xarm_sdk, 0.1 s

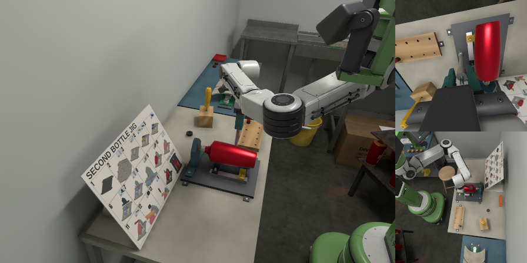R 708 -26 188, 0 0 -100, -2 100 0, 29. Base. Camera 616 934 797, 22 -79 -57, -96 -29 4
arm.set_servo_cartesian([708.3, -26.2, 188.5, -180.0, 0.1, -178.7])
arm.set_gripper_position(262)
base.move(0.0, 0.0, 0.0)

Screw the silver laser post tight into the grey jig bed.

arm.set_servo_cartesian([708.5, -26.3, 188.5, -180.0, 0.1, -150.1])
